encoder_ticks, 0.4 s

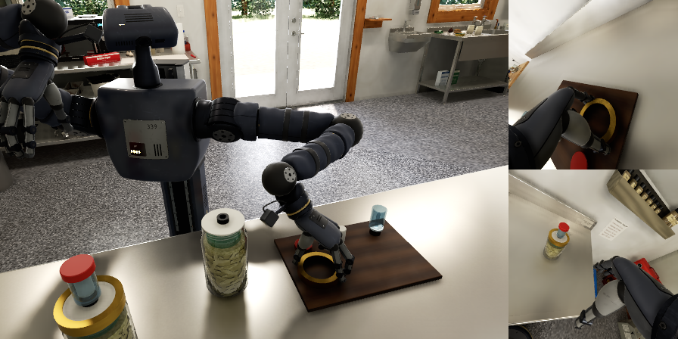R joints 132 25 -82 106 97 -98 81, 425 -34 336, 0 0 -100, 100 0 0, 96, tips 15 -12 123, 21 106 124, 4 106 125, -13 107 122, -28 104 102. L joints -36 86 32 127 50 -100 105, 386 487 28, 0 0 -100, -30 -95 0, 90, tips 15 6 125, 24 -100 126, 6 -97 125, -10 -40 62, -21 -39 56. Torso joints 647. Camera 937 420 568, -87 -12 -48, -13 99 -2
3549,2338,1110,3254,3153,933,2973,96,15,-12,123,21,106,124,4,106,125,-13,107,122,-28,104,102,1642,3031,2415,3499,2617,907,3245,90,15,6,125,24,-100,126,6,-97,125,-10,-40,62,-21,-39,56,647

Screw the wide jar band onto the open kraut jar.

3549,2339,1110,3254,3153,933,2972,96,15,-12,123,21,106,124,4,106,125,-13,107,122,-28,104,102,1680,3045,2444,3502,2664,855,3236,75,16,-24,127,22,-87,128,6,-83,124,-10,-41,58,-21,-40,53,647
